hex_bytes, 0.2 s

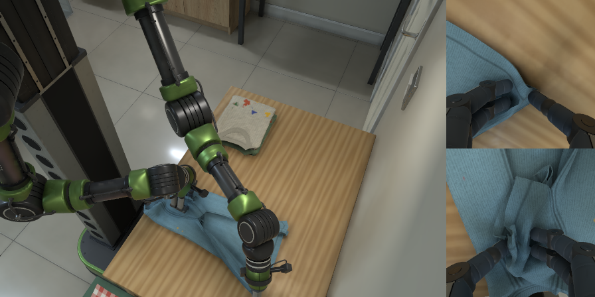R -119 1000 534, 0 100 0, -46 0 -89, 20, tips 0 -18 145, 12 20 146, -12 19 147. L 79 1007 284, -1 100 3, 4 3 -100, 19, tips 0 18 144, 12 -18 146, -12 -19 146. Base. Camera 1805, 0 81 59, 100 1 0

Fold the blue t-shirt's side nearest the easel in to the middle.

800800800800800800D6D8008008008008008008008008008027F0800800800800DC88007C67F580083B7FE8008267FB800800800
